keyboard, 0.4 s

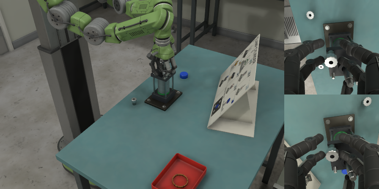R 53 749 1124, 0 100 0, -74 0 68, 26, tips 19 -21 146, 18 21 147, -18 21 147, -18 -21 146. L 64 748 1240, 1 100 0, 73 0 -68, 26, tips 18 21 147, 18 -20 146, -18 -21 147, -18 21 146. Base. Camera 935, -3 61 79, 100 5 0

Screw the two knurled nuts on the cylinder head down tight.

R> d14 s4 q47 z5 middle 0 1 0 L> a13 w4 q47 z5 middle 0 -1 0
